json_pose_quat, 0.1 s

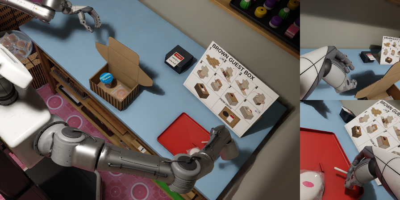R 655 -541 838, 3 2 -100, 79 61 4, 0, tips 19 44 122, 20 59 123, 7 47 71, -11 45 63. L 622 241 1064, 0 -71 -71, -100 0 1, 27, tips 15 -29 134, 25 -72 135, 6 -73 135, -11 -73 131. Base. Camera -54 -621 2213, 42 29 -86, 67 -74 8
{"right": {"position": [0.655, -0.541, 0.838], "rotation": [0.008, 0.441, 0.897, 0.016], "gripper": 0.000, "thumb": [0.019, 0.044, 0.122], "index": [0.020, 0.059, 0.123], "middle": [0.007, 0.047, 0.071], "ring": [-0.011, 0.045, 0.063]}, "left": {"position": [0.622, 0.241, 1.064], "rotation": [0.273, 0.654, -0.652, 0.268], "gripper": 0.027, "thumb": [0.015, -0.029, 0.134], "index": [0.025, -0.072, 0.135], "middle": [0.006, -0.073, 0.135], "ring": [-0.011, -0.073, 0.131]}, "base": [0.000, 0.000, 0.000]}

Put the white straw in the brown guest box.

{"right": {"position": [0.655, -0.540, 0.855], "rotation": [0.006, 0.441, 0.898, 0.016], "thumb": [0.019, 0.049, 0.120], "index": [0.020, 0.055, 0.122], "middle": [0.007, 0.048, 0.070], "ring": [-0.011, 0.046, 0.062]}, "left": {"position": [0.621, 0.241, 1.064], "rotation": [0.273, 0.654, -0.652, 0.269], "index": [0.025, -0.073, 0.135], "middle": [0.006, -0.072, 0.135]}}
